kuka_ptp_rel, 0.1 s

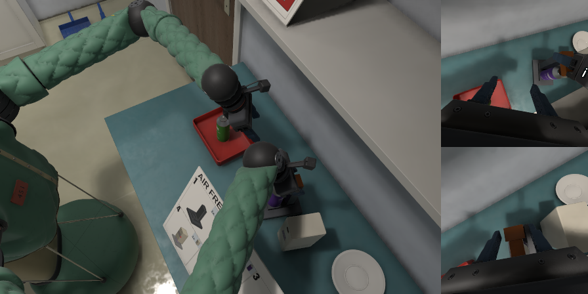R joints 119 40 -117 101 -102 63 68, 905 -196 969, 56 -3 -83, -6 -100 0, 58. L joints 93 27 -75 101 -109 90 55, 833 -25 1019, 46 -14 -88, -29 -96 0, 70. Torso joints 479. Camera 625 -468 1761, 11 47 -87, 97 -24 0

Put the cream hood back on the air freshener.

R: GRIP(60.2)
